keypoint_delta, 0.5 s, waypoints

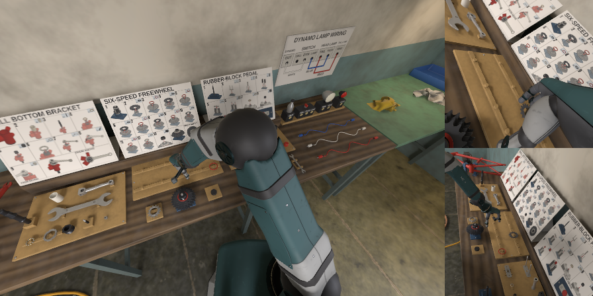R -193 690 442, 3 100 5, -71 -1 71, 53, tips 15 0 124, 15 93 125, 6 43 74. Base. Camera 796, 0 77 64, 100 0 0

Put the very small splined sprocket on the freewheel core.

R480559625508499503506498513t500500500i500500500 B500500500
